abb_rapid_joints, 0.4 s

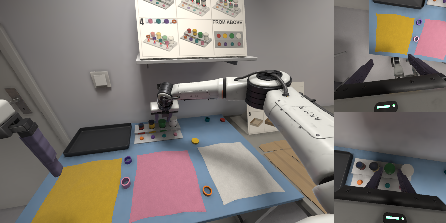R joints 102 34 -112 80 -106 63 68, 669 -249 85, 49 -13 -86, -26 -96 0, 53. L joints 123 45 -98 107 -63 98 -117, 398 189 240, 0 0 -100, 0 -100 0, 128. Torso joints 299. Base. Head -25 32. Camera 151 -38 490, 77 -36 -53, -42 -91 0
T_ROB_R: MoveAbsJ [101.9,33.9,-111.9,79.5,-105.7,62.7,67.6], vmax, fine, tool0;
T_ROB_R: g_MoveTo 53.4;
T_ROB_L: MoveAbsJ [123.2,44.6,-98.0,107.4,-63.0,97.7,-116.9], vmax, fine, tool0;
T_ROB_L: g_MoveTo 128.0;
Set_torso [299.0];
Set_base [0.0,0.0,0.0];
Set_head [-24.9,32.0];

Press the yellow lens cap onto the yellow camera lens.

T_ROB_R: MoveAbsJ [104.4,41.0,-112.9,94.2,-109.9,65.6,75.3], vmax, fine, tool0;
T_ROB_R: g_MoveTo 53.7;
Set_base [-0.1,0.0,0.0];
Set_head [-24.7,32.1];
